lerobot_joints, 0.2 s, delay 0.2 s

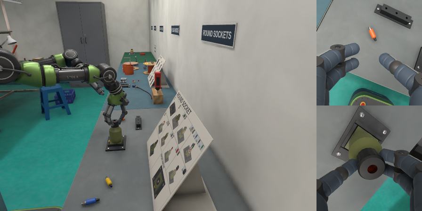R joints -29 29 56 6 -57 167, 580 65 115, -16 -14 -98, -75 -63 21, 28, tips 0 -23 144, 12 22 146, -12 22 146. L joints 26 -14 112 50 -77 68, 489 308 190, 55 11 -83, 30 -95 7, 27, tips 0 22 145, 12 -22 147, -12 -21 147. Torso joints 788. Base. Camera 686 -786 531, 11 92 -37, 99 -12 0
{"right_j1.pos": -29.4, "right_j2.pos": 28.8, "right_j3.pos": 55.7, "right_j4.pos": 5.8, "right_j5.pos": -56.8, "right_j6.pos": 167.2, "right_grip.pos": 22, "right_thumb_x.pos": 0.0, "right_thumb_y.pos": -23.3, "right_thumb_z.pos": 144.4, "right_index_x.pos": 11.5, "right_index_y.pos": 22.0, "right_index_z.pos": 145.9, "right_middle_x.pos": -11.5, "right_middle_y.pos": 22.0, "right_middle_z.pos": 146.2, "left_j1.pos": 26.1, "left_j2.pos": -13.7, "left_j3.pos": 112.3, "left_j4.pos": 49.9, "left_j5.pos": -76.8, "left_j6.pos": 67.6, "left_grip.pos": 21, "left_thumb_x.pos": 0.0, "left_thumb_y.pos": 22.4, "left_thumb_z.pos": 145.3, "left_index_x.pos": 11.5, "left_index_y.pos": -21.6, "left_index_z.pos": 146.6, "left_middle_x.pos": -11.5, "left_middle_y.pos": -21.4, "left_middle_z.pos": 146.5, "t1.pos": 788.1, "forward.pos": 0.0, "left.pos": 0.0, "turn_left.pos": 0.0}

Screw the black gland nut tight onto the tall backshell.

{"right_j1.pos": -29.1, "right_j2.pos": 28.5, "right_j3.pos": 56.1, "right_j4.pos": 9.9, "right_j5.pos": -57.6, "right_j6.pos": 158.3, "right_grip.pos": 29, "right_thumb_x.pos": 0.0, "right_thumb_y.pos": -28.5, "right_thumb_z.pos": 144.7, "right_index_x.pos": 11.5, "right_index_y.pos": 25.6, "right_index_z.pos": 146.0, "right_middle_x.pos": -11.5, "right_middle_y.pos": 25.6, "right_middle_z.pos": 146.3, "left_j1.pos": 26.1, "left_j2.pos": -13.7, "left_j3.pos": 112.3, "left_j4.pos": 49.9, "left_j5.pos": -76.8, "left_j6.pos": 67.6, "left_grip.pos": 21, "left_thumb_x.pos": 0.0, "left_thumb_y.pos": 23.3, "left_thumb_z.pos": 145.0, "left_index_x.pos": 11.5, "left_index_y.pos": -22.2, "left_index_z.pos": 146.3, "left_middle_x.pos": -11.5, "left_middle_y.pos": -21.5, "left_middle_z.pos": 146.5, "t1.pos": 788.2, "forward.pos": 0.1, "left.pos": 0.2, "turn_left.pos": 0.0}
